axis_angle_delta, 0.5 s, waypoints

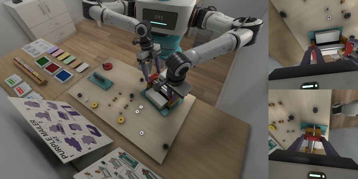R 403 74 145, 16 31 -94, -89 46 0, 79. L 511 211 149, -17 8 -98, -45 -89 0, 19. Base. Camera 878 203 681, -52 -29 -81, -42 91 -5

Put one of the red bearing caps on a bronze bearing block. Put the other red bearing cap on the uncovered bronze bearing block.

right position: 0.0 0.0 0.0; rotation: -0.69 -0.72 0.12 0.3; gripper: 6.9
left position: 0.0 0.1 -0.3; rotation: -0.25 -0.96 -0.11 1.0; gripper: 0.0
base: 0.0 0.0 0.0
